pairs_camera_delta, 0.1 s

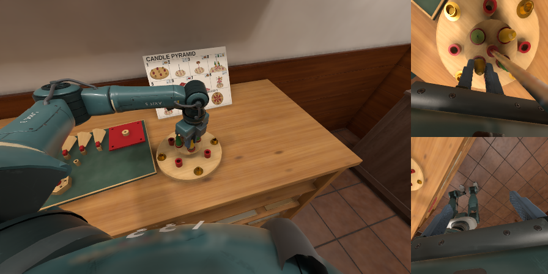R 402 -83 113, 0 70 72, 92 28 -27, 110. L -54 18 604, -14 63 77, 62 -55 56, 22. Base. Head 23 46. Camera 558, 0 -70 -72

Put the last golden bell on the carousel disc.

R: position x=+0 y=+0 z=+0 | L: position x=-1 y=+5 z=+4 rotation rx=-0.1 ry=+1.1 rz=-1.0 grip=-5 | head pan=-0.2 tilt=-0.1
